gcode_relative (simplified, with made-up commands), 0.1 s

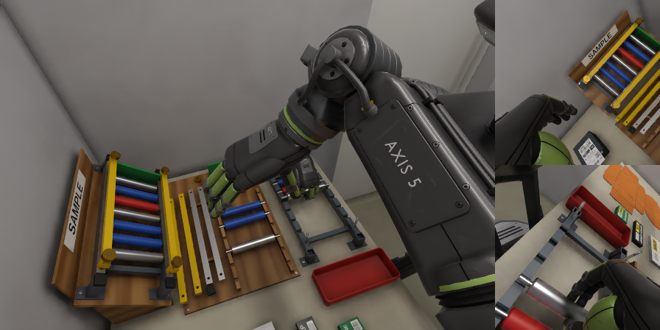R 286 -246 62, 4 -13 -99, -26 95 -14, 19, tips 15 29 125, 24 63 126, 6 63 125, -10 43 56, -22 42 51. L 456 89 459, 0 0 -100, -100 0 0, 96, tips 15 12 123, 21 -106 124, 4 -106 125, -13 -107 122, -28 -104 102. Base. Camera 456 355 782, 2 -72 -70, -100 3 -6

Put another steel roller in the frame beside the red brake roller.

T1 G91 G1 X-0.1 Y0.2 Z0.3 A0.0 B0.0 C0.0 S4.1
T1 M100 (index) -0.7 -0.9 -0.3
